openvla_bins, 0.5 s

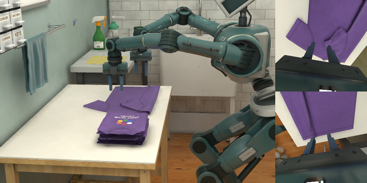R 19 -98 2243, 1 96 29, -99 -3 13, 40. L -101 -17 1988, 3 96 29, 99 1 -15, 40. Base. Camera 1406, -2 -96 -29

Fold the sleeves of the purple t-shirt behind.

128 128 128 128 128 128 94 128 128 128 128 128 128 93 210 148 128
